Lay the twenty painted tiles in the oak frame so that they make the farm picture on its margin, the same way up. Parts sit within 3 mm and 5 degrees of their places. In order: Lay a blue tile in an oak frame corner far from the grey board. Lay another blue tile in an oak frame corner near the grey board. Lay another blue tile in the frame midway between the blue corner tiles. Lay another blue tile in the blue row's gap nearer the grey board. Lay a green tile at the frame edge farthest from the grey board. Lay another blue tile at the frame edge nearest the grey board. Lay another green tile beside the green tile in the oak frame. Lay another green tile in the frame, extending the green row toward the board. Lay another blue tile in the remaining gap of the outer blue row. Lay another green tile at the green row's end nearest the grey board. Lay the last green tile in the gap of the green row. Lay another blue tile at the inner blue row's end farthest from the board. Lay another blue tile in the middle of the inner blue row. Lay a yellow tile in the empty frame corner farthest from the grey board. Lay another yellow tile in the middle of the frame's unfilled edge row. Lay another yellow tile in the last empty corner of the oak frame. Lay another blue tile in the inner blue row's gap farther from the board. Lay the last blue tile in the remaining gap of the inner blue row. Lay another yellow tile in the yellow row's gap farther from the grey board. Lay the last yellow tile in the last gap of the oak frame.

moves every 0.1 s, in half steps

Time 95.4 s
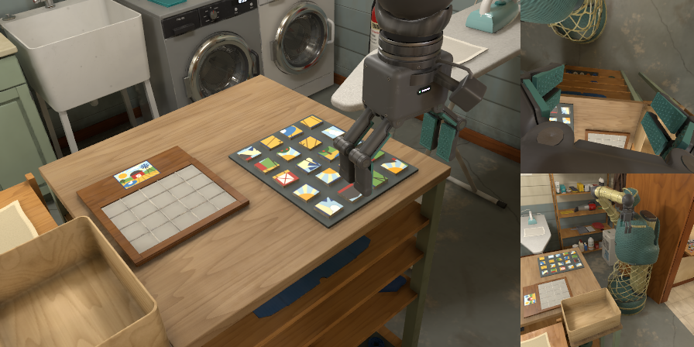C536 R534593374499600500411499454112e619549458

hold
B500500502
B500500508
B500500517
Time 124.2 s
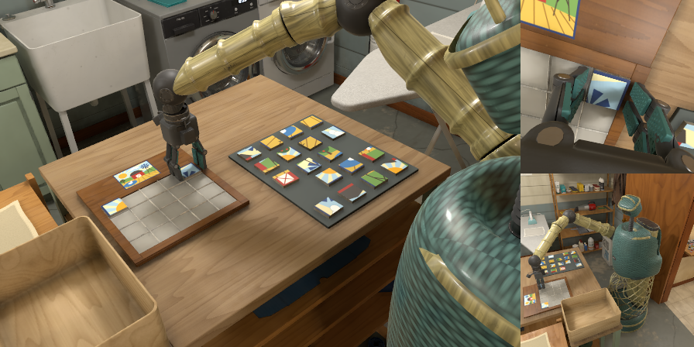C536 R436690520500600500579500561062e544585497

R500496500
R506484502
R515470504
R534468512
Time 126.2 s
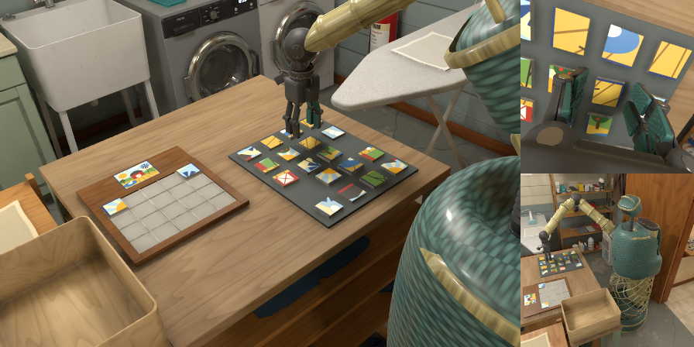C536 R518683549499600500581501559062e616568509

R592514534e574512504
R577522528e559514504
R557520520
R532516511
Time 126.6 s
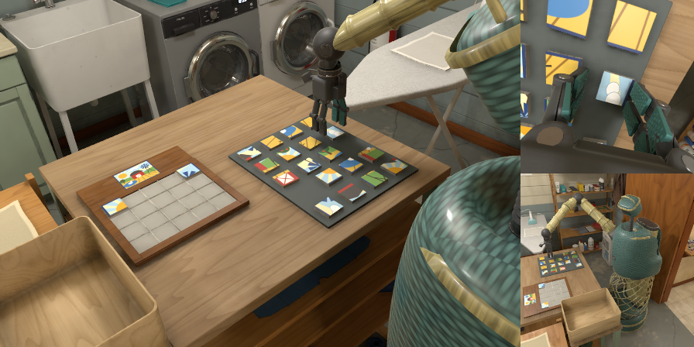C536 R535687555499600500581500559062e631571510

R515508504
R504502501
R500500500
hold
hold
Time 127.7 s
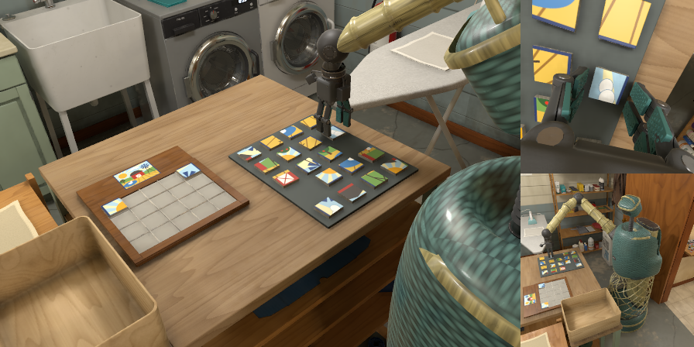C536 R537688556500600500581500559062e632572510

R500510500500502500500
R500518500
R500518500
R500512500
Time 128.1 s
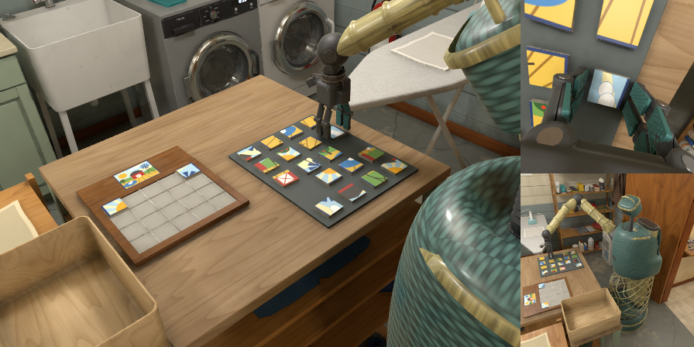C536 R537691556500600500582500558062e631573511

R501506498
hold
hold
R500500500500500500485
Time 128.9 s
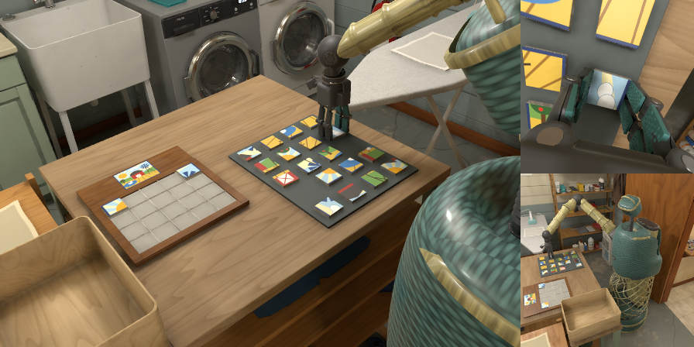C536 R537692556500600500582500558050e631573512

R493478496500496500496
R484460491500492500500
R465456484500486500500
R446462477500478500500
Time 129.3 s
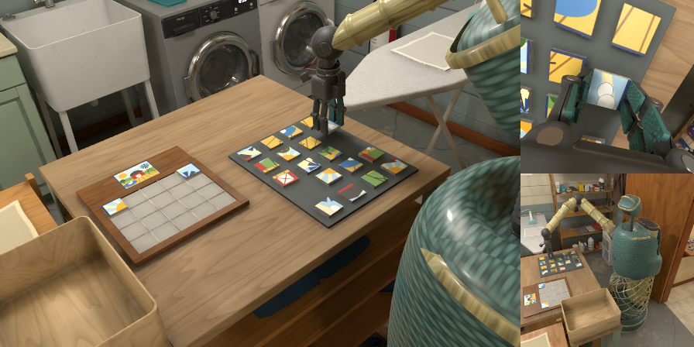C536 R532684554500600500576500565049e630571511

R426476467500470500500
R409486460500466500500
R404492458500464500500e424498504
R402496456500464500500
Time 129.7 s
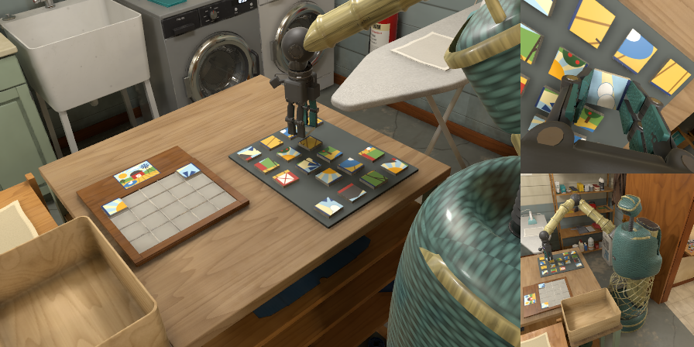C536 R512681545501600500557499582049e616570511

R402500456499464502500
R404500458499464502500
R406500459499464502500
R404500458500464500500
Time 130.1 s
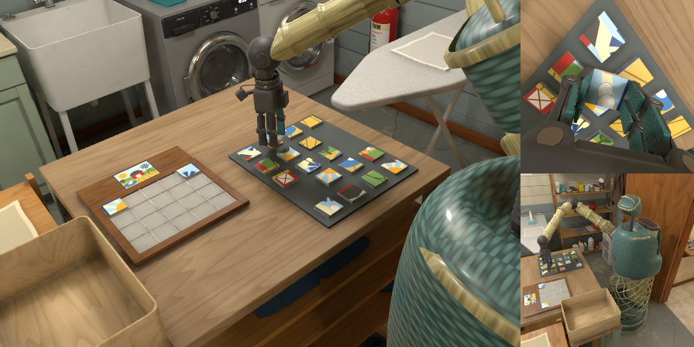C536 R491681536500600500532500595049e599573512

R402500456500464500500
R404500457499466502500e421516492
R406500459499466502500e422518491
R404500458499464502500e420522490
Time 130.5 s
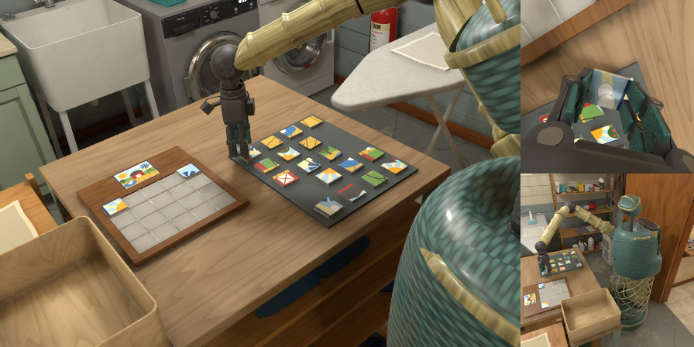C536 R469681527501600500505500600049e581577511

R404500458499464502500
R404500458501464502500
R404500457502464501500
R404500457500464500500
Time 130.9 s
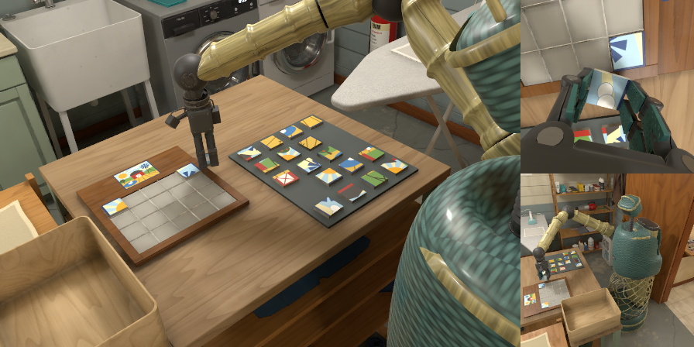C536 R448681518501600500478500597049e563584507

R404500458500464500500
R404500458501464502500
R404506457501464502500e417536464
R406514457499466502500e417542462
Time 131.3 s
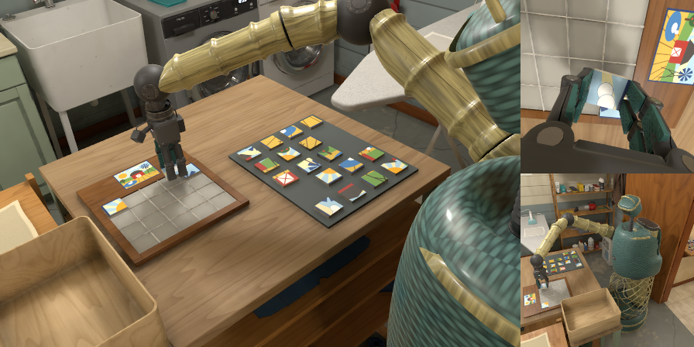C536 R427682508501600500452500588049e544592501

R420520465499470502500
R442522476501476502500
R466514486501486502500
R485506494500494500500
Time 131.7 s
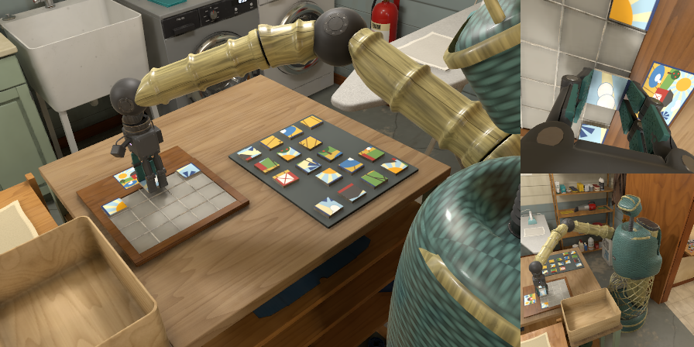C536 R415686504500600500439500580049e532600496

R494504498
R500502500
hold
hold
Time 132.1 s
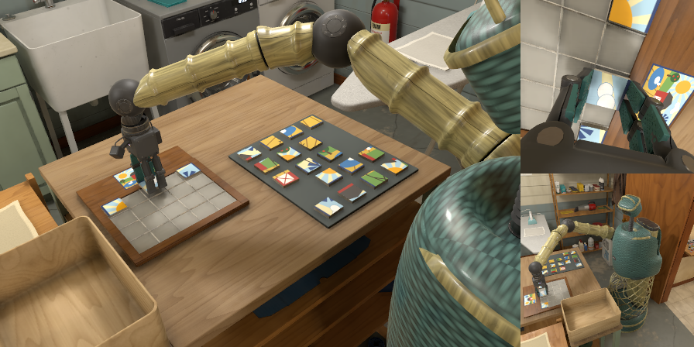C536 R415687504500600500439500579049e531601495

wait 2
R500500500
R502500501
hold
R500500500
hold
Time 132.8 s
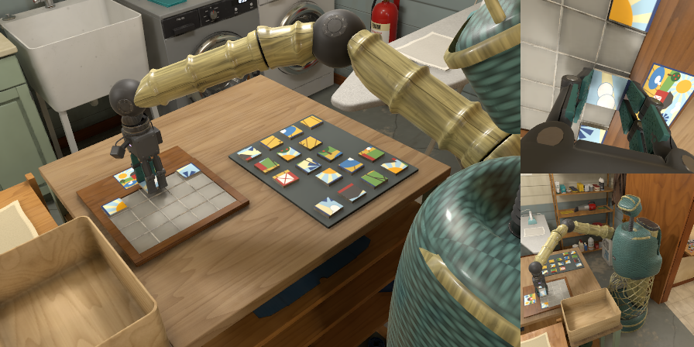C536 R415687504500600500439500579049e532601495

hold
R500504500
R498510499
R498514499
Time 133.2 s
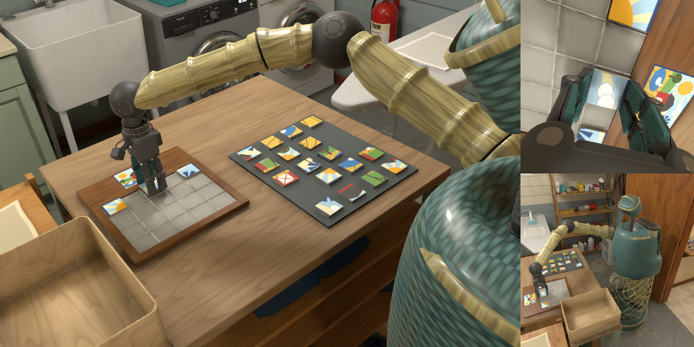C536 R415689504500600500439500579049e531602496

R500512500
R500508500
R499506502
hold
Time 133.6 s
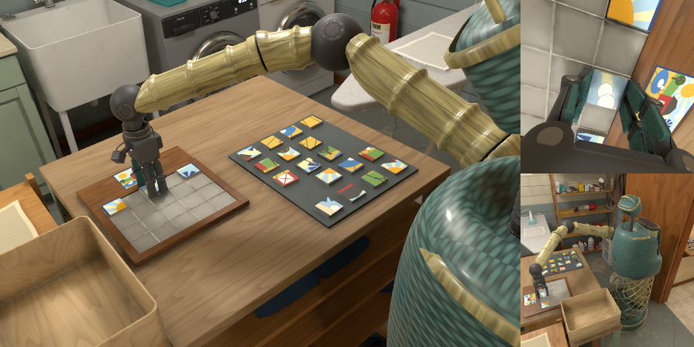C536 R415690504500600500439500579049e531603496

hold
hold
R500500500500500500512
hold
hold
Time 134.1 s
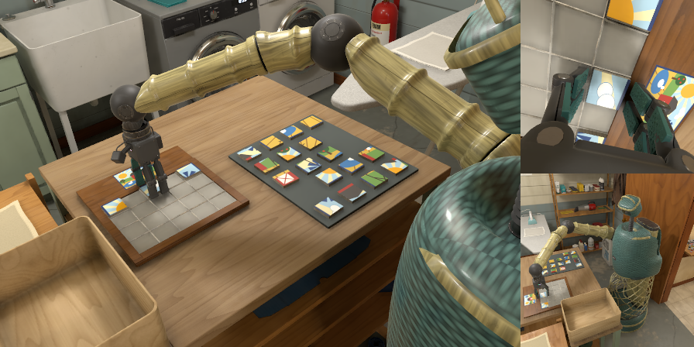C536 R415691504500600500439500579062e531603496

hold
R505492497502498501500
R511476497500494500500
R527466493500488500500
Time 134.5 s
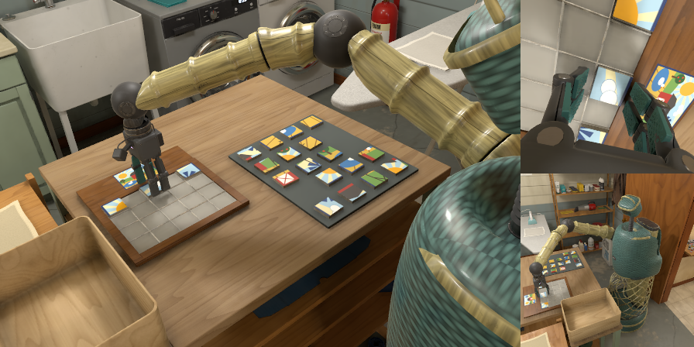C536 R417687504500600500437500577062e532602496

R545468488500478500500
R568476480500468500500
R592484476500460500500e583454538
R605492473498456499500e591458540
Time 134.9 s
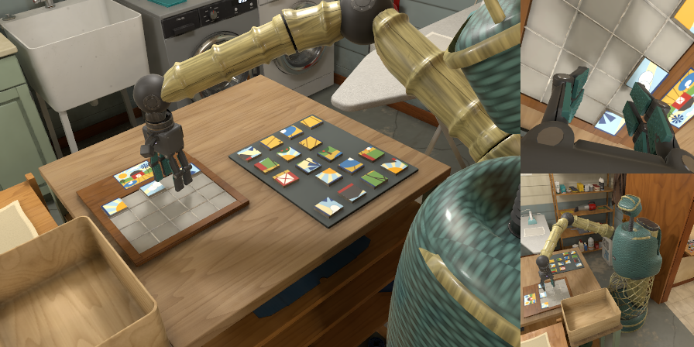C536 R433683499499600501419499558062e546593503

R608496472498456499500
R606498471499456498500
R606500471499456498500
R605500473499456498500
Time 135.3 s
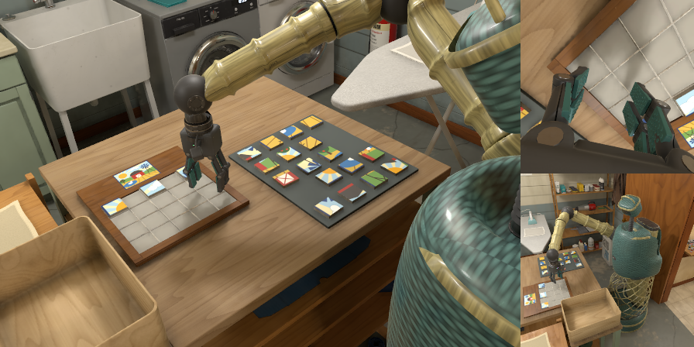C536 R456683493499600501404499528062e566586511

R608500472499456498500
R606500471499456498500
R606500471499456498500
R606500471499456498500
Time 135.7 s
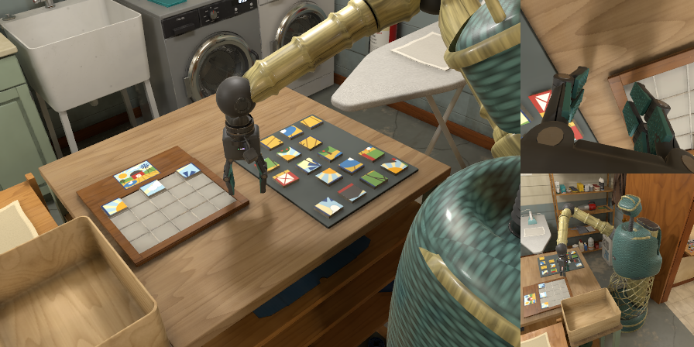C536 R480683487499600501400499495062e586585517

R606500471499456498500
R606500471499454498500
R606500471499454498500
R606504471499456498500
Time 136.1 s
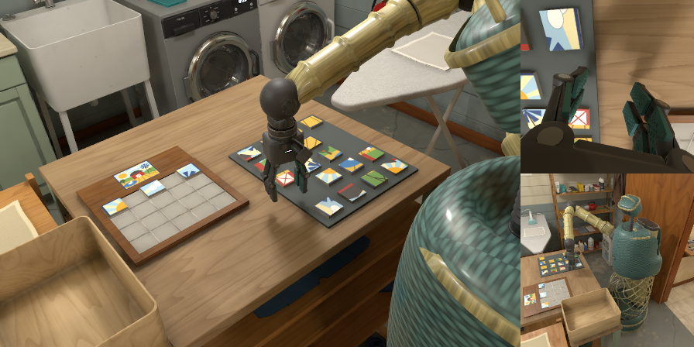C536 R503683480499600500408500462062e607587521

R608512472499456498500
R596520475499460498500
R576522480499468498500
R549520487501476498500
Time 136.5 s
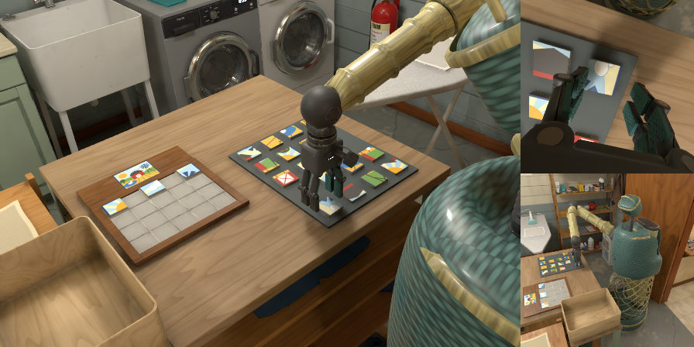C536 R522687475500600500422500438062e624591523

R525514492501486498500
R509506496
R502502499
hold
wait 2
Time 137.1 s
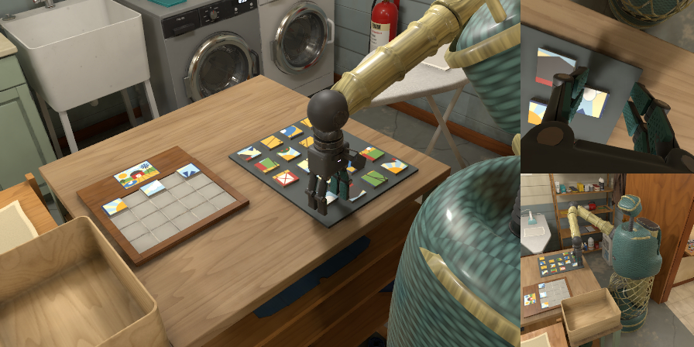C536 R524688475500600500424500435062e627593524

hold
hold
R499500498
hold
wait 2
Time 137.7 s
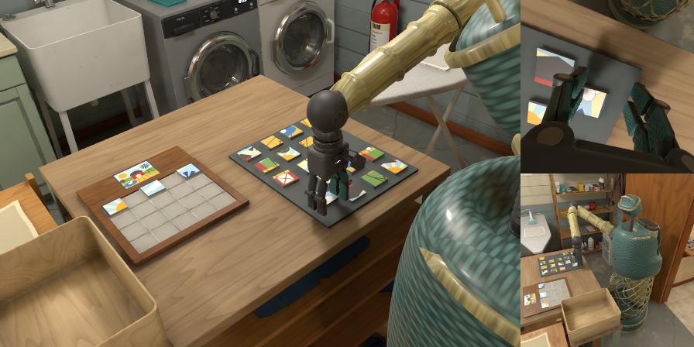C536 R524688475500600500424500435062e627593524

R500496500500506500500
R499494502500514500500
R498494506500530500500
R497496510500546500500
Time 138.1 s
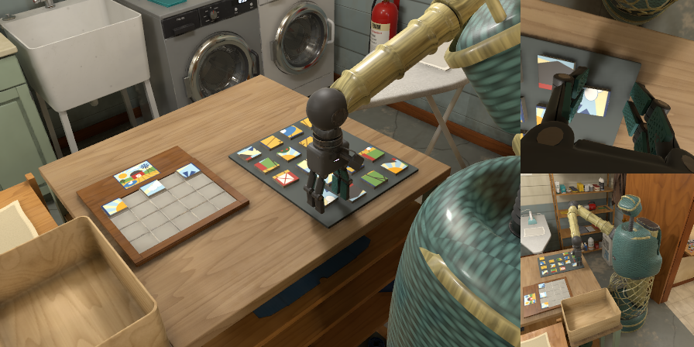C536 R524687476500600500414500449062e627592523

R497496512500560500500
R496498513500570500500
R498498516500574500500
R496498515502574501500
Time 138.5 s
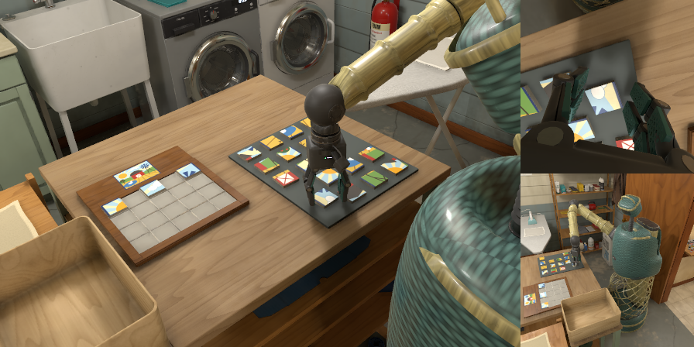C536 R523687479500600500400500500062e628588521

R496500515502574501500
R496500515500572500500
R498500516500572500500
R496498513500572500500
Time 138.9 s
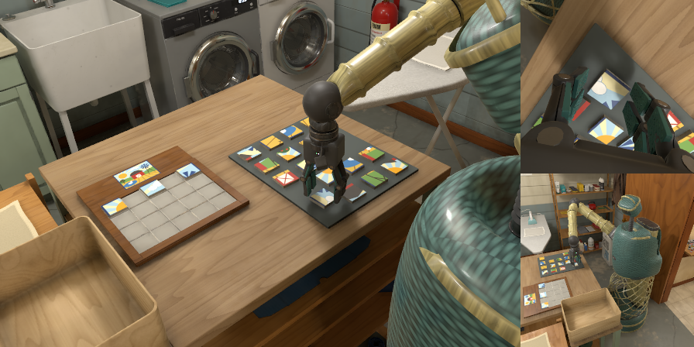C536 R523687483500600500415500552062e627584519

R497498512500562500500
R497498510502548501500
R498500506502528501500
R499500502500512500500
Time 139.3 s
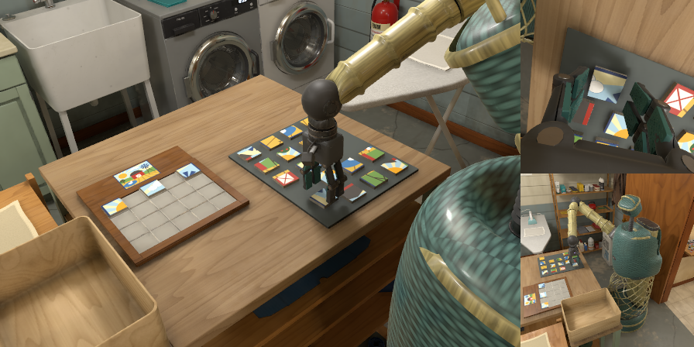C536 R522687484500600500435500576062e627581517

R500500500500504500500
hold
hold
R501512498500502500500
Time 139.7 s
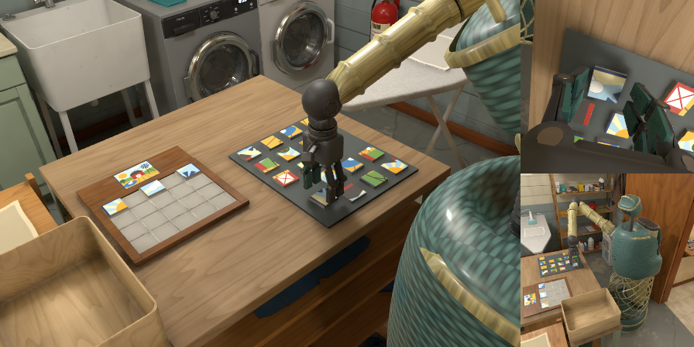C536 R522687484500600500436500577062e627580517

R502526501
R502524501
R500514500
R501506498
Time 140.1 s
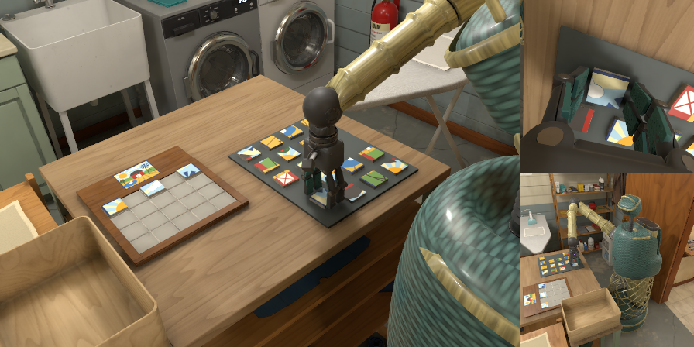C536 R523691484500600500437500577062e625582518

hold
hold
R500500500500500500485
hold
hold
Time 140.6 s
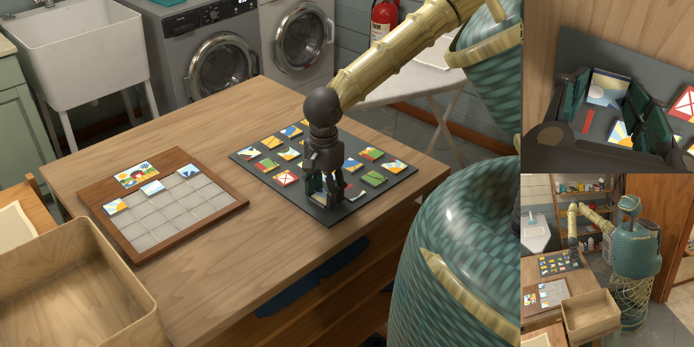C536 R523692484500600500437500577050e626582518

hold
R498500499
R498500499500500500496
hold
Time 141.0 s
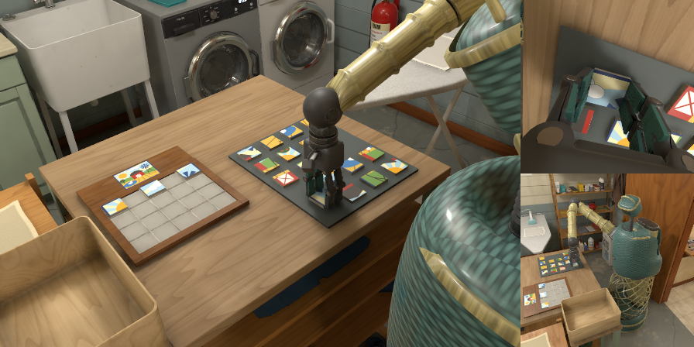C536 R523692484500600500437500577049e625582518

hold
R494480500500504500500
R482460503500510500500
R464458509500520500500
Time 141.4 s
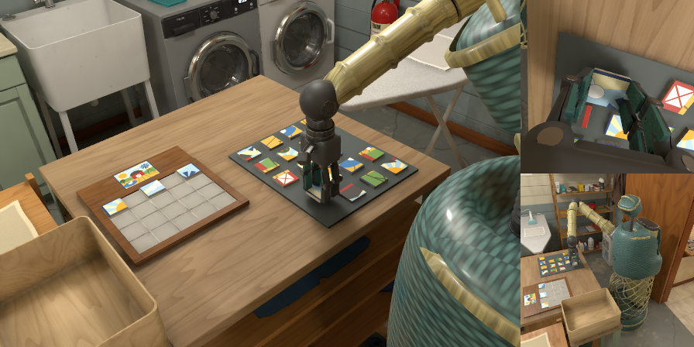C536 R520686485500600500441500581049e625580517

R444466515500530500500
R419476523500540500500
R401484526500546500500
R395492527502548501500
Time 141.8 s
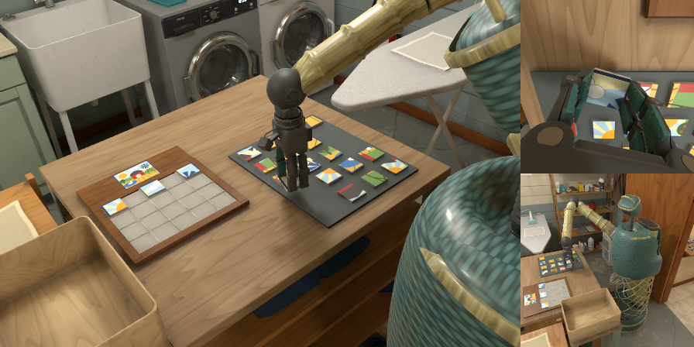C536 R501681490501600499469501595049e611575515

R394498529502548501500
R396500529501548502500
R394500529501548502500
R394502529501548502500
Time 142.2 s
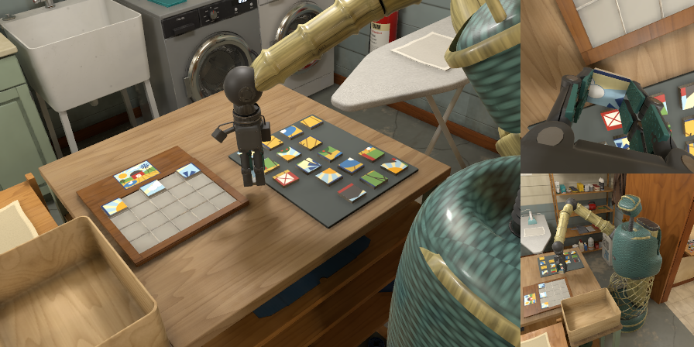C536 R478681497501600499505501600049e589574511

R394500529502550501500
R396500529502550501500
R394500529501548502500
R394500529501548502500
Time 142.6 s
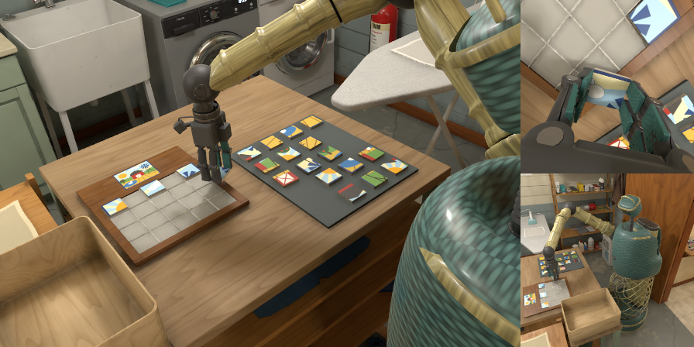C536 R455681503501600499542500591049e568577505

R396502529501548502500
R396508531501550502500
R400516530502548501500
R414520524502540501500
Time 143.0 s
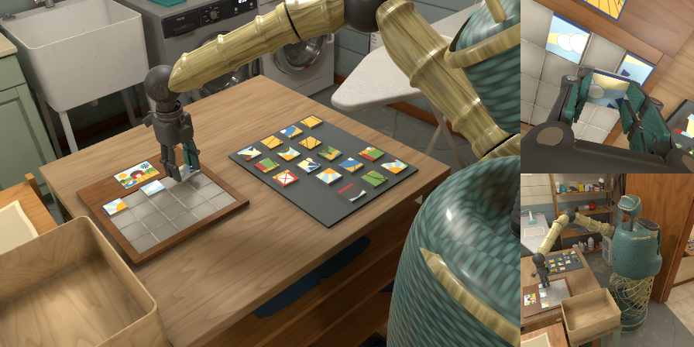C536 R433684509501600499571500570049e547585499

R437520518504530501500
R464512511503520503500
R484506506501510502500
R495504505
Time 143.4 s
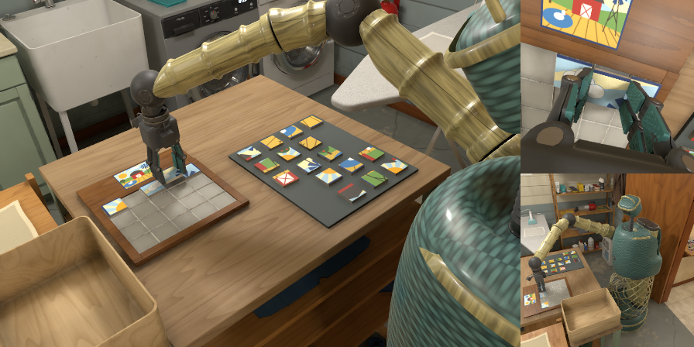C536 R426686512500600500580500560049e538590495

hold
hold
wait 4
R502500501
hold
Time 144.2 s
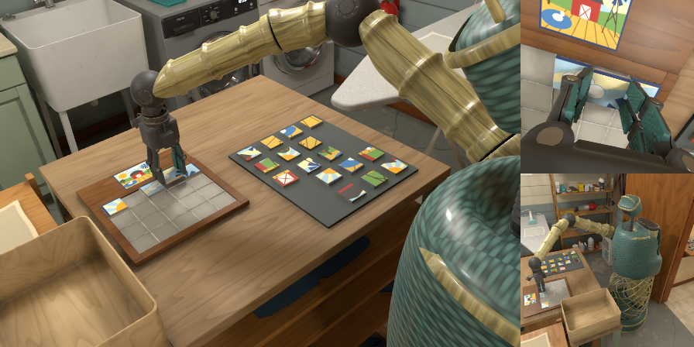C536 R426686512500600500580500561049e538590495

hold
hold
R501504496
R501510496e497498495
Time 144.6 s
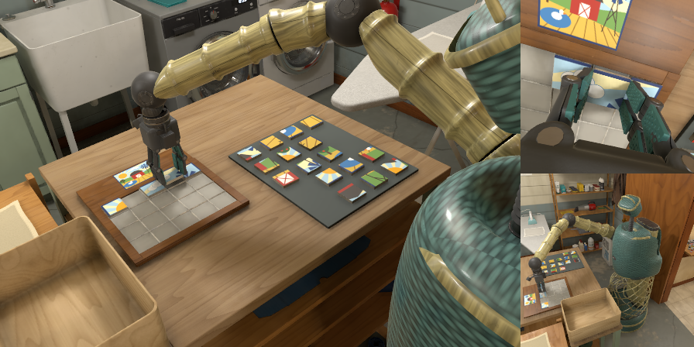C536 R426687512500600500580500561049e538590495

R501510498
R500506500
R500506500
hold
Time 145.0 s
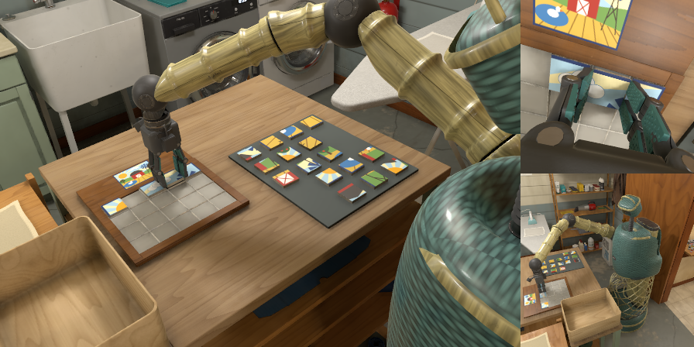C536 R426689512500600500580500561049e538591495

hold
hold
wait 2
R500500500500500500512
hold
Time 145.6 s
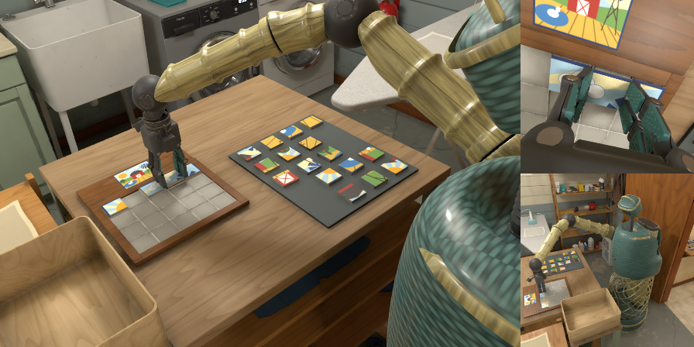C536 R426689512500600500580500561052e538591495

hold
hold
hold
hold
R506488500
